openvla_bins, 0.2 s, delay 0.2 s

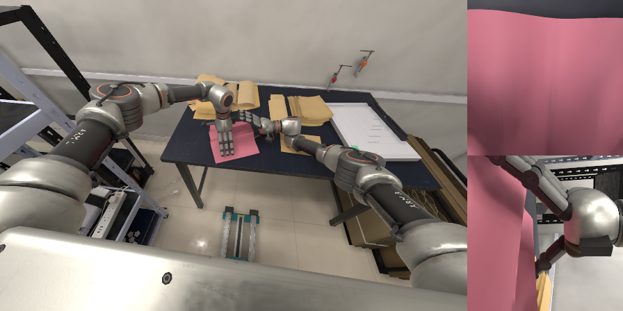R 35 -120 728, -99 7 7, -10 -61 -79, 109, tips 0 -40 141, 23 86 141, 0 86 141, -23 86 141. L -46 -79 781, 0 62 78, -18 -77 61, 126, tips 0 102 125, 23 -103 128, 0 -102 129, -23 -102 129. Camera 1319, 0 -62 -79

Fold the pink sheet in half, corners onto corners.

128 128 128 128 128 128 220 128 129 127 128 128 128 128 128 128 128 128 128 128 128 129 128 128 128 255 128 128 128 128 128 128 128 128 128 128 128 128
